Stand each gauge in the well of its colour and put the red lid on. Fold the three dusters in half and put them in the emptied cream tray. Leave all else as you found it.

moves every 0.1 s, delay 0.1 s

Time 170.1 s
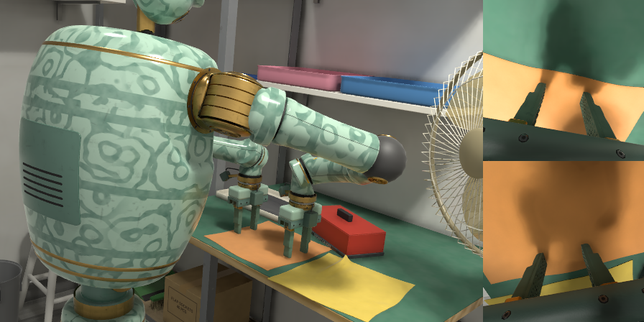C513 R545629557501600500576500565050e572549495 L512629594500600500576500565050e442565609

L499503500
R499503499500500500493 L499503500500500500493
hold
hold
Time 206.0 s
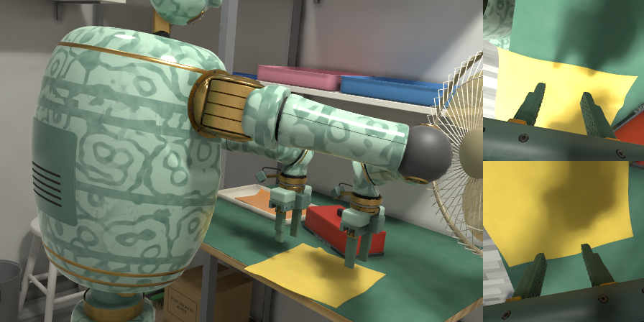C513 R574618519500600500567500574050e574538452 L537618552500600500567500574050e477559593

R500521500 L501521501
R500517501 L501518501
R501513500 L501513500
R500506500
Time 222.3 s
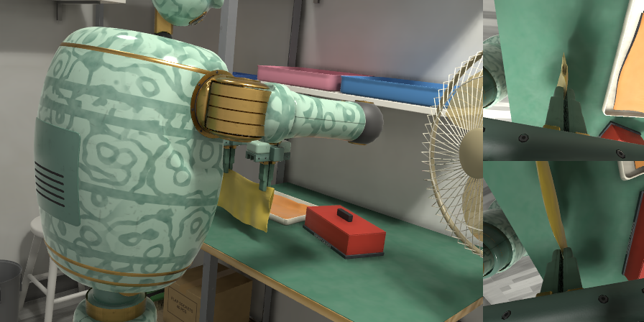C513 R523593576500600501583499556003e565535518 L496593617500600500583500556003e426546635

B517501510
B519500512
L500500500 B521501513
B522501514
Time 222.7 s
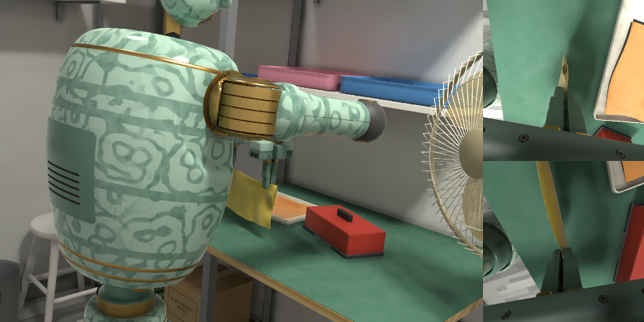C513 R526593584500600501581499559003e570535528 L498593624500600500581500558003e427546640

B523501514
B524501515
B524501515
B524501515
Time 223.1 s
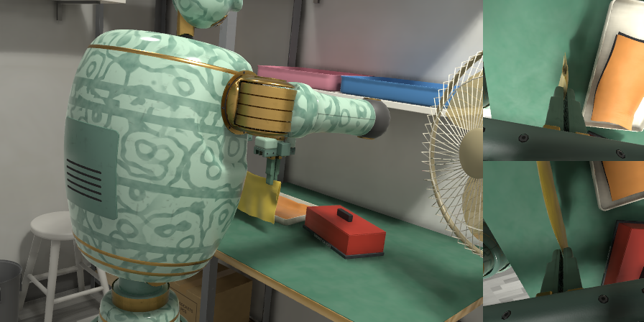C513 R529593595500600501578499562003e576535541 L499593633500600500579500562003e428546647

B523501515
B522501514
B520501512
B518501511
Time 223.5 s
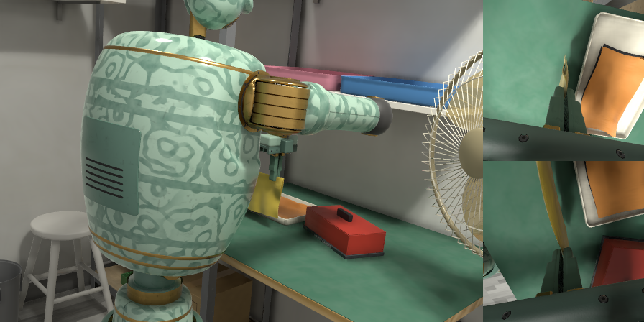C513 R532593606500600501576499565003e580535554 L500593643500600499576500565003e428546653

B516501510
B513500508
B510500506
B507500505
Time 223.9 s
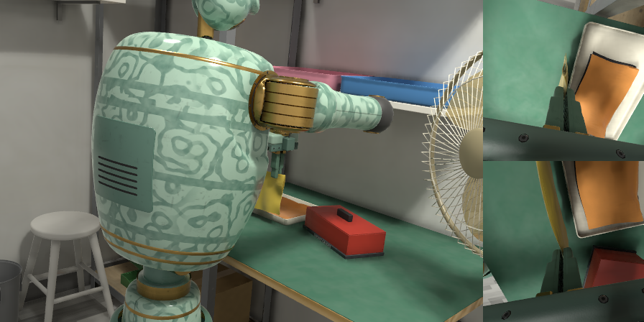C513 R533593613500600501574499567003e583535561 L500593649500600499574500567003e429546657

hold
hold
hold
hold
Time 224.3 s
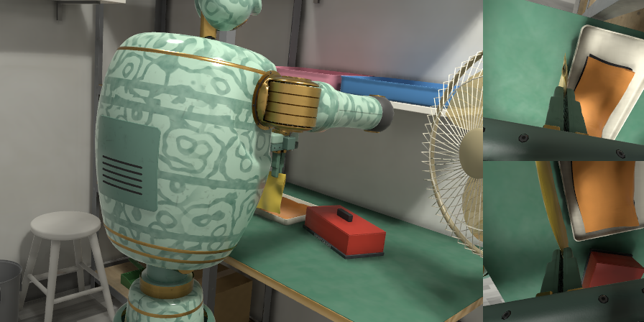C513 R533593614500600501573499568003e583535562 L500593650500600499574500568003e428546657

hold
hold
hold
hold
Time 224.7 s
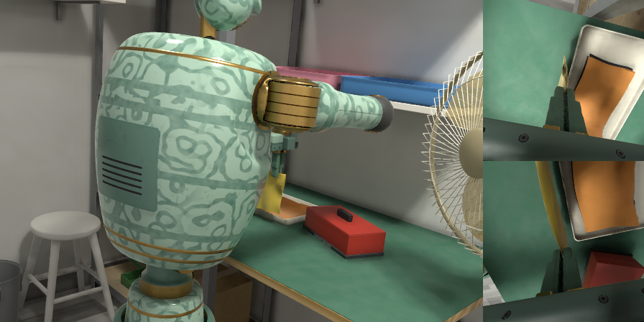C513 R533593614500600501573499568003e583535562 L500593650500600499574500568003e428546657

hold
hold
hold
hold
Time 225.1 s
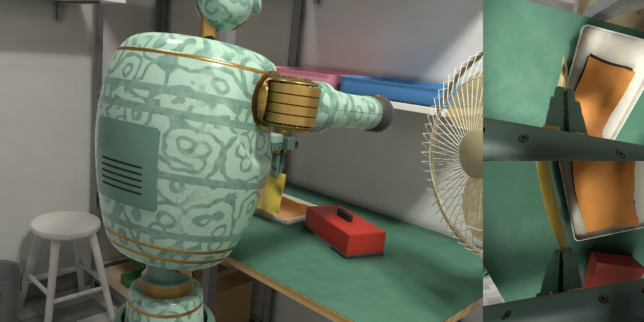C513 R533593614500600501573499568003e583535562 L500593650500600499574500568003e428546657

hold
hold
hold
hold
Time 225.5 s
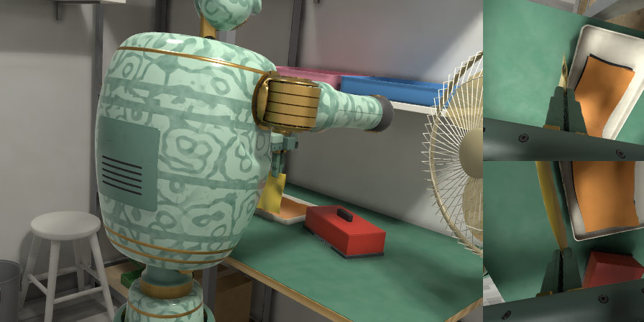C513 R533593614500600501573499568003e583535562 L500593650500600500574500568003e428546657

hold
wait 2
R501501501 L501501501
R503503503 L503503502
R505506505 L505506504
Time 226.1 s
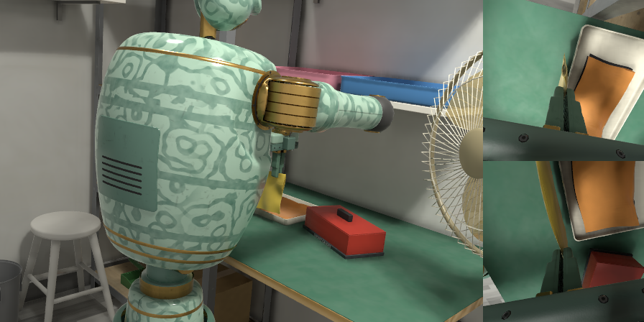C513 R534594615500600501573499568003e583535562 L501594651500600500574500568003e429546657

R506507506500499500500 L506508506500499500500
R507509507 L507509508
R508510508 L508510508
R510511509500499500500 L510511508
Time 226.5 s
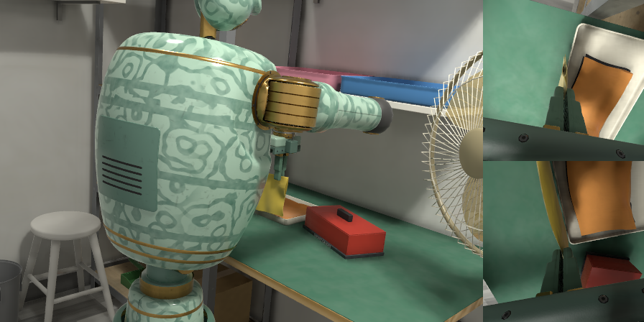C513 R536597618500600500573499569003e583537563 L503597654500600499573501568003e432549656

R510511510 L510511509500499499500
R510510510 L510510509
R510509509501500500500 L510510509
R511510509 L511509509501500500500
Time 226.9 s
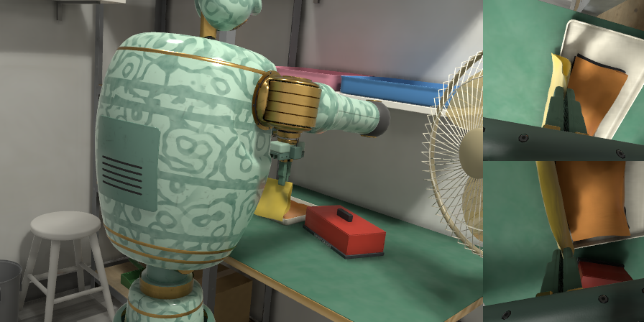C513 R541602622500600500572500569003e582539563 L507602658500600499572501569003e436552655

R511510509 L511509508
R511508509 L511508509
R511507510 L511507509
R512507510 L512506510
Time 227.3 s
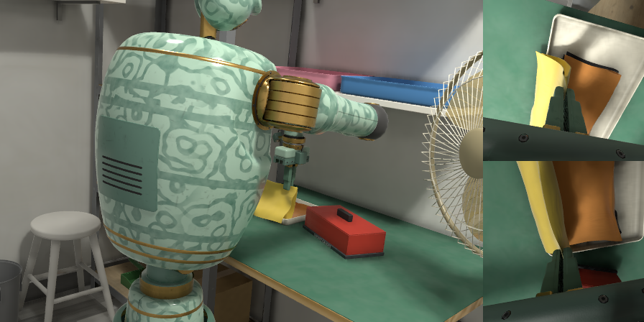C513 R546606626500600501572500569003e580541564 L512606662500600499573501569003e441554654

R512507510 L513506510
R512506510 L513506510
R512506510 L512506510
R512506510 L511507509
